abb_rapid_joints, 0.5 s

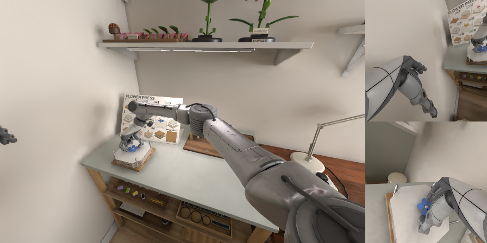R joints 83 30 -75 55 123 -66 -56, 746 -38 61, -9 0 -100, 0 100 0, 33, tips 14 16 125, 17 83 125, 7 48 70, -11 45 62. L joints 96 85 -74 104 -93 72 -137, 602 300 305, 0 0 -100, -100 0 0, 104, tips 9 10 133, 25 -112 135, 6 -113 135, -11 -113 131. Torso joints 686. Base. Head -27 30. Camera 137 -39 559, 77 -39 -51, -45 -89 0
T_ROB_R: MoveAbsJ [83.2,30.0,-74.6,54.9,122.6,-66.4,-55.6], vmax, fine, tool0;
T_ROB_R: g_MoveTo 33.2;
T_ROB_R: Set_thumb [13.8,16.1,124.8];
T_ROB_R: Set_index [16.5,83.1,124.8];
T_ROB_R: Set_middle [7.0,47.8,69.8];
T_ROB_R: Set_ring [-10.6,45.3,62.2];
T_ROB_L: MoveAbsJ [95.8,85.3,-73.6,104.0,-93.4,71.7,-136.9], vmax, fine, tool0;
T_ROB_L: g_MoveTo 103.7;
T_ROB_L: Set_thumb [8.8,9.9,133.1];
T_ROB_L: Set_index [24.9,-112.5,134.8];
T_ROB_L: Set_middle [6.5,-112.6,135.3];
T_ROB_L: Set_ring [-11.4,-113.3,131.3];
Set_torso [685.7];
Set_base [0.0,0.0,0.0];
Set_head [-26.7,30.2];

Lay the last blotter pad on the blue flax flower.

T_ROB_R: MoveAbsJ [85.6,31.2,-75.9,56.0,124.8,-66.8,-54.7], vmax, fine, tool0;
T_ROB_R: g_MoveTo 36.2;
T_ROB_R: Set_thumb [13.2,15.2,127.4];
T_ROB_R: Set_index [16.5,85.8,127.7];
T_ROB_R: Set_middle [7.0,47.9,70.8];
T_ROB_R: Set_ring [-10.6,44.8,63.2];
T_ROB_L: MoveAbsJ [95.7,85.3,-73.6,104.1,-93.5,71.6,-136.8], vmax, fine, tool0;
Set_torso [686.9];
